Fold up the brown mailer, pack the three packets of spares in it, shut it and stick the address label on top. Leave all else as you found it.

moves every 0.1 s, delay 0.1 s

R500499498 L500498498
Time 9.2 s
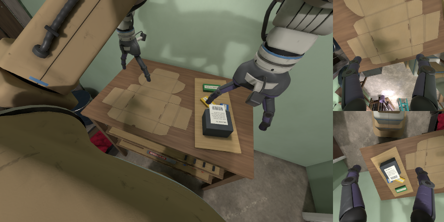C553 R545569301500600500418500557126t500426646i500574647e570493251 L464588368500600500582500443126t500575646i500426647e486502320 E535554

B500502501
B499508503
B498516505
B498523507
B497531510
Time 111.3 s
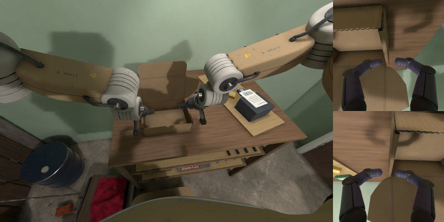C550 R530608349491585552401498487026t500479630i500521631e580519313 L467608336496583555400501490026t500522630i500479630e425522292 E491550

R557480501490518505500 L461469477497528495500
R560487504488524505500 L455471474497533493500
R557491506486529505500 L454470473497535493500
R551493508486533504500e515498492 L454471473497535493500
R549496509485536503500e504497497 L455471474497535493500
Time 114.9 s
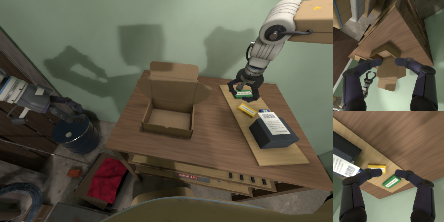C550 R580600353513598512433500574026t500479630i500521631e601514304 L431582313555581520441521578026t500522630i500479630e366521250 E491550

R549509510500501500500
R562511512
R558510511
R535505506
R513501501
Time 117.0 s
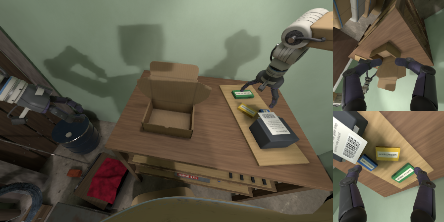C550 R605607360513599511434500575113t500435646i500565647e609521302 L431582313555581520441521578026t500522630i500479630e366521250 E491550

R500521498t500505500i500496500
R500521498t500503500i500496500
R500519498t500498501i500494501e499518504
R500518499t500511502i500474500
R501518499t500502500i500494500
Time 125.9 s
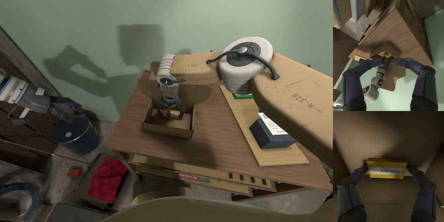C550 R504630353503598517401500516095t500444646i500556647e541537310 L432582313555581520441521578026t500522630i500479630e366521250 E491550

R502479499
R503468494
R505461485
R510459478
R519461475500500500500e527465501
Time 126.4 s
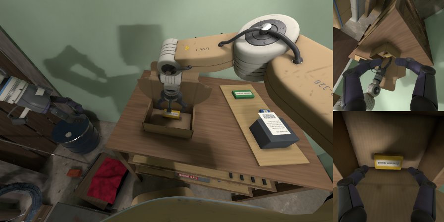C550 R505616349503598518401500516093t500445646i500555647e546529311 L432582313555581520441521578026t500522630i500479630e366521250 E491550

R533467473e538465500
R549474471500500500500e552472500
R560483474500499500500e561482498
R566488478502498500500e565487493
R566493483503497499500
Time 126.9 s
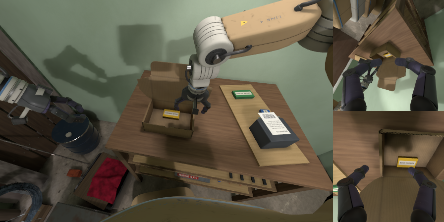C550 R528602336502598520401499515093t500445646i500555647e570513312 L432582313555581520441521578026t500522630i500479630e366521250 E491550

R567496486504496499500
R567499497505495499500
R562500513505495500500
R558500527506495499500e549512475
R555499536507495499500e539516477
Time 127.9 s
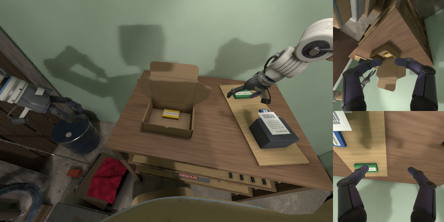C550 R590602363497592540400498497093t500445646i500555647e621523292 L431582313555581520441521578026t500522630i500479630e366521250 E491550

R540503549505497499500e487506515
R540503549505497499500e481507520
R540502549505497499500
R532501539505498499500
R515499520
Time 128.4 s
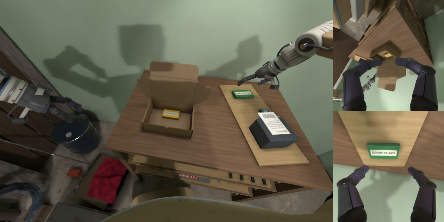C550 R611605388496589545400499492093t500445646i500555647e612528301 L431582313555581520441521578026t500522630i500479630e366521250 E491550

hold
hold
hold
hold
hold
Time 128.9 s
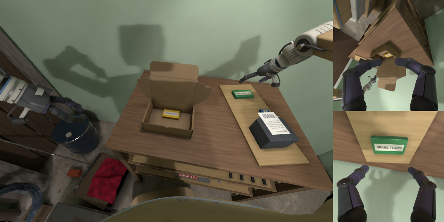C550 R612605390496588547400500492093t500445646i500555647e611529302 L431582313555581520441521578026t500522630i500479630e366521250 E491550

R497499499
R496499499
hold
hold
hold
R499508498t500492500i500509500
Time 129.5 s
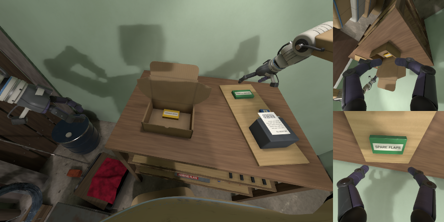C550 R611605390496588547400500492093t500445646i500555647e611529302 L431582313555581520441521578026t500522630i500479630e366521250 E491550

R499517498t500487500i500514500
R500521498t500487500
R500522498t500493500
R500520498
R499519498
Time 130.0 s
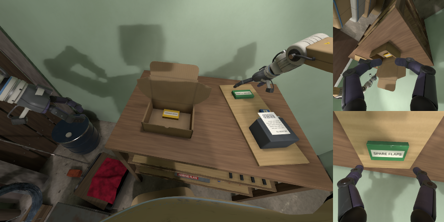C550 R611615390496588547400500492121t500431646i500568647e610535304 L431582313555581520441521578026t500522630i500479630e366521250 E491550

R500518498
R500517498
R500514498
R499511499
R499508498
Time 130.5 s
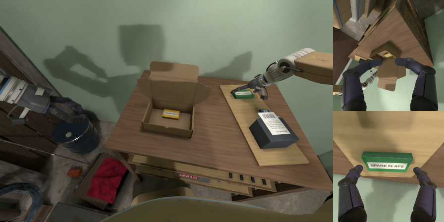C550 R611625390496588547400500492121t500431646i500568647e608541305 L431582313555581520441521578026t500522630i500479630e366521250 E491550

R499507498
R500504498
hold
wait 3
R500498498
R501498497
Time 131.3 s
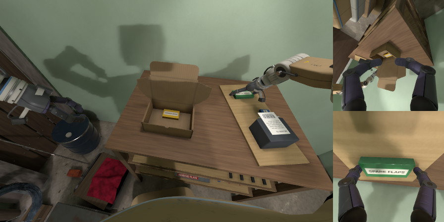C550 R611628390496588547400500492121t500431646i500568647e607543305 L431582313555581520441521578026t500522630i500479630e366521250 E491550

hold
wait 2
Rt500506500i500495500
hold
Rt500505500i500495500
Rt500503500i500495500
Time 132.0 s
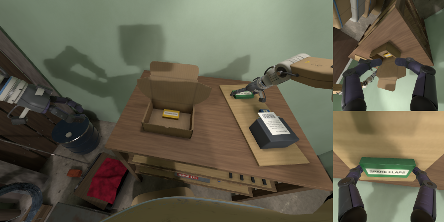C550 R611628389496588547400500492111t500436646i500564647e608543305 L431582313555581520441521578026t500522630i500479630e366521250 E491550

Ri500495500
Rt500502500i500499500
Rt500501501i500496501
Rt500505502i500490502
Rt500508502i500484502
Rt500509502
Rt500511501i500484501
Ri500485501
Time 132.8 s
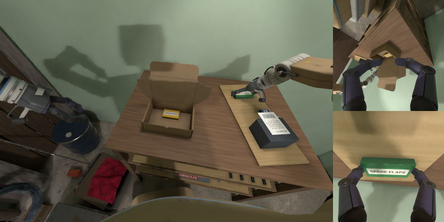C550 R611628389496588547400500492104t500439647i500559647e608543305 L431582313555581520441521578026t500522630i500479630e366521250 E491550

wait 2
R499485498
R499470498
R499456498
R498448497
R491455489499501500500
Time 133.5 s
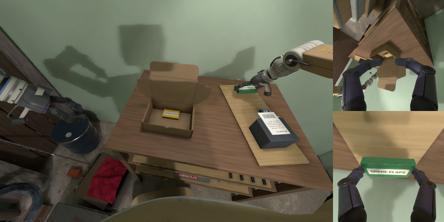C550 R611612389496588547400500492104t500439647i500559647e611533302 L431582313555581520441521578026t500522630i500479630e366521250 E491550

R482467478499502500500e513477487
R472482466498503500500e517482482
R465493456498504500500
R461498453498504500500
R459499452497505501500
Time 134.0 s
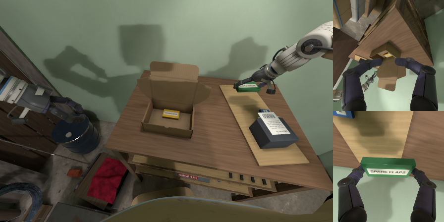C550 R598603374499589546400500497104t500439647i500559647e619525295 L431582313555581520441521578026t500522630i500479630e366521250 E491550

R460500452497505501500
R459499452497505500500
R457498457497505500500e483488514
R453497460496506501500e474485521
R451496462496506501500e464480525
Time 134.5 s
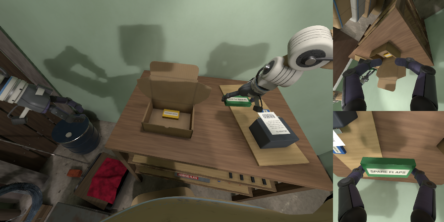C550 R574602348503591542400500508104t500439647i500559647e616521296 L431582313555581520441521578026t500522630i500479630e366521250 E491550

R449495463496506501500e451475527
R448496468497506500500e442471526
R447498475497505500500e436475522
R443499488e434484518
R441501499
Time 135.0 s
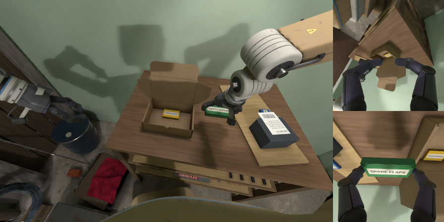C550 R547601334507592538401501517104t500439647i500559647e586508308 L431582313555581520441521578026t500522630i500479630e366521250 E491550

R439501505
R441502505
R444506503503500500500
R447511501506500500500e439510496
R453516500507499500500e444512492
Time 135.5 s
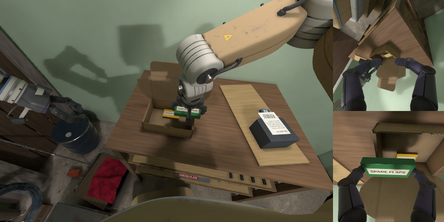C550 R516605336508591540402501517104t500439647i500559647e554511310 L432582313555581520441521578026t500522630i500479630e366521250 E491550

R458521501507499500500e448519490
R472530501505500500500
R486537501
R495538501
R498534500
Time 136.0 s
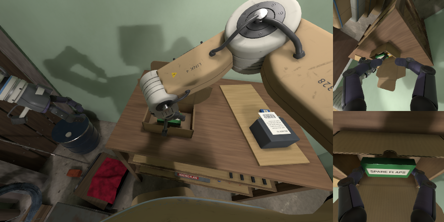C550 R502621337509588546402501518104t500439647i500559647e537525307 L432582313555581520441521578026t500522630i500479630e367521250 E491550

R500526499e498528503
R501517499e501522503
R502508499
hold
hold
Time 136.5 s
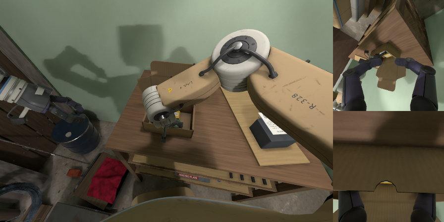C550 R501630337508588546401500517104t500439647i500559647e536533308 L432582313555581520441521578026t500522630i500479630e366521250 E491550

hold
hold
hold
R502499500
R503499500
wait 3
Rt500505501i500492501
Rt500499500i500500501
Rt500498500i500502500
Rt500496500i500504500
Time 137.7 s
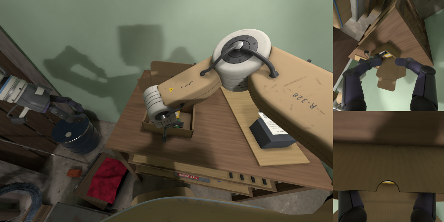C550 R502630337508588546401500517108t500437647i500562647e536533308 L432582313555581520441521578026t500522630i500479630e367521250 E491550

Rt500495500i500505500
Ri500505500
hold
hold
R501493499
R501481499
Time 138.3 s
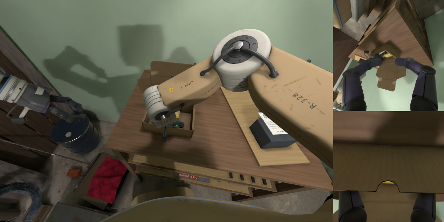C550 R502629337508588546401500517118t500432647i500567647e536533308 L432582313555581520441521578026t500522630i500479630e367521250 E491550

R503469499
R506461498
R514457497e516468501
R523460496e520459498
R537466495e531462500
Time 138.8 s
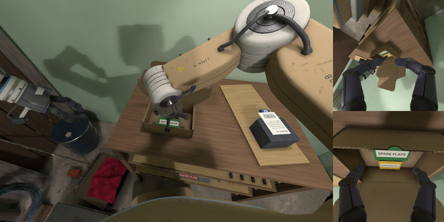C550 R507610337508588546401500517118t500432647i500567647e544517308 L432582313555581520441521578026t500522630i500479630e367521250 E491550

R552474494499500500500e545472503
R560482493498499500500e556481504
R564488492497499500500e561486501
R564493492495500500500
R565496492494499500500
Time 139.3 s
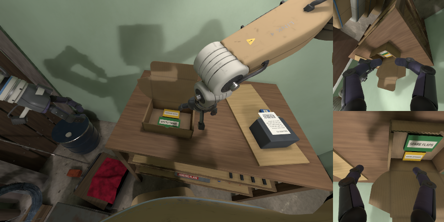C550 R534602334506590544401499515118t500432647i500567647e566507310 L432582313555581520441521578026t500522630i500479630e366521250 E491550

R565498494494499500500
R565499499494499500500
R564500504494499500500
R563499509494499500500
R563499511494499500500
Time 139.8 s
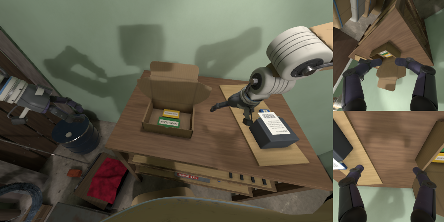C550 R567602334504594534401500513118t500432647i500567647e606510300 L431582313555581520441521578026t500522630i500479630e366521250 E491550

R564498512494498500500
R562500513494498500500
R561502516495499500500e518511481
R560503518496499499500e509507490
R559502519496499499500e503506498
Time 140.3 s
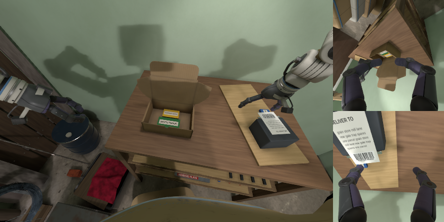C550 R603603343502597523401499510118t500432647i500567647e628521283 L431582313555581520441521578026t500522630i500479630e366521250 E491550

R558503519496499499500e498508506
R558503519497499499500e492508515
R545502514498499499500e490504516
R521500507
hold
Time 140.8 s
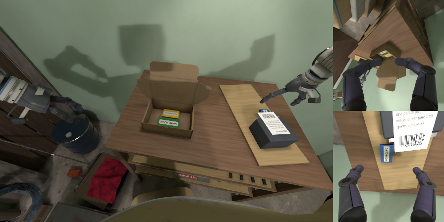C550 R627605351500599517400499508118t500432647i500567647e626524286 L431582313555581520441521578026t500522630i500479630e365521250 E491550

hold
hold
hold
hold
R497498499
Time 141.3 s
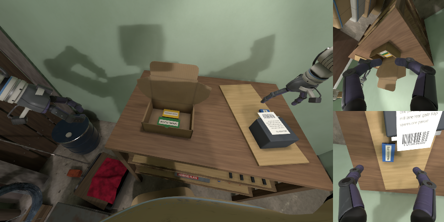C550 R628605352502598518400500508118t500432647i500567647e626524286 L431582313555581520441521578026t500522630i500479630e366521250 E491550

hold
R498498499
hold
hold
R499504498t500503500i500499500
R500510498499500500500t500512500i500489500
